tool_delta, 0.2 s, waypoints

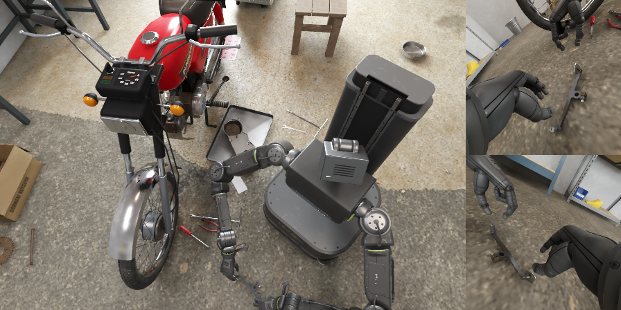R -94 1430 152, 27 95 -19, -33 -10 -94, 14, tips 13 20 104, 13 57 105, 5 36 62, -8 33 55, -18 33 50. L 26 1439 46, -8 99 14, 99 6 14, 26, tips 13 -22 104, 20 -60 105, 5 -59 104, -8 -34 54, -18 -33 49. Base. Camera 1551, -7 88 47, 100 7 0

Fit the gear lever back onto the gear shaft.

R485502518514496518499t500501500i500500500m500501500r500501500l500501500 L482510515501505500504t500502501i500500500m501499501r500500501l500500501
